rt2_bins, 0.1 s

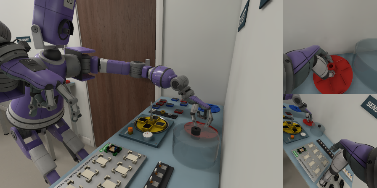R 447 -230 1033, -1 0 -100, 94 35 -1, 96, tips 15 -12 123, 24 105 124, 6 106 125, -10 40 67. L 743 242 836, 11 -40 -91, -96 -26 0, 23, tips 15 -28 124, 24 -66 126, 6 -65 124, -10 -40 63. Base. Camera 802 -421 1193, -46 83 -31, 88 48 -2

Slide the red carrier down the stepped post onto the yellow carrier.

0 128 128 128 128 128 128 0 128 128 128 128 128 128 128 128 128 128 128 128 126 127 143 128 128 127 234 128 128 128 128 129 128 128 128 128 128 128 128 128 128 128
